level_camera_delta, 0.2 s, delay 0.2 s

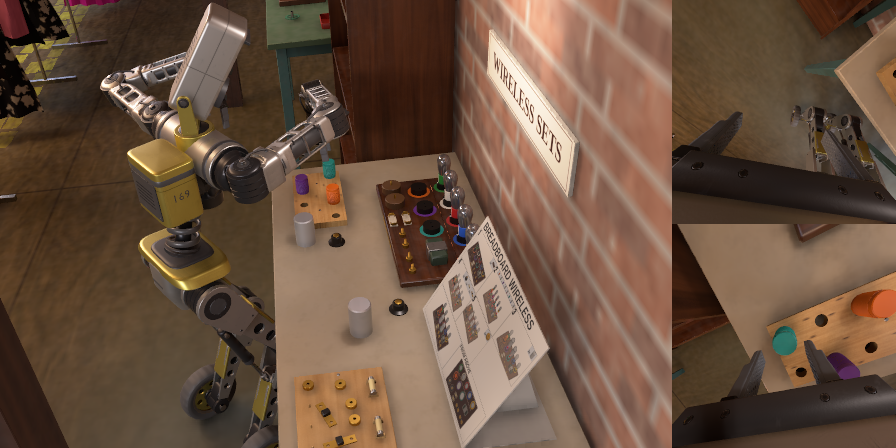R -113 1110 1956, 11 99 -1, -8 0 -100, 56. L -462 1024 2070, 0 100 0, 63 0 -78, 110. Base. Camera 1216, -4 58 82, 100 7 0

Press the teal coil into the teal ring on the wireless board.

R505543499501500500500 L500500500 B500500500
